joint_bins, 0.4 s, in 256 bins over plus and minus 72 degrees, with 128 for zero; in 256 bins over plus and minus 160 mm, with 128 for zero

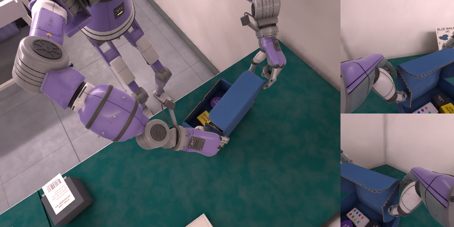R joints 139 31 -147 76 28 20 123, 658 -115 185, -2 55 -84, 94 29 17, 26, tips 17 18 125, 14 75 125, 7 43 74, -10 41 66. L joints 109 50 -91 92 77 -29 50, 635 118 184, 8 -53 -84, -98 10 -16, 26, tips 18 -19 124, 15 -75 125, 6 -43 75, -10 -40 66. Torso joints 424. Base. Camera 745 -299 830, -34 19 -92, 69 72 -10

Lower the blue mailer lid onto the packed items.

108 138 156 119 101 146 122 66 127 128 128 128 128 128 128 128 128 128 128 128 107 127 149 121 169 130 62 65 125 127 128 128 128 128 128 128 128 128 128 128 129 128 128 128
